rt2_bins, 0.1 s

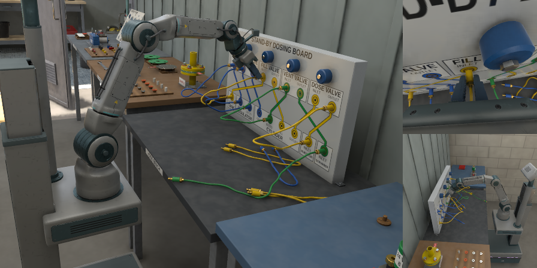R 717 68 256, 64 -9 -76, -14 -99 0, 15. Base. Camera -189 -1175 604, 44 82 -37, 89 -46 4

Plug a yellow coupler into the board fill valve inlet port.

0 128 129 128 128 128 128 255 128 128 128
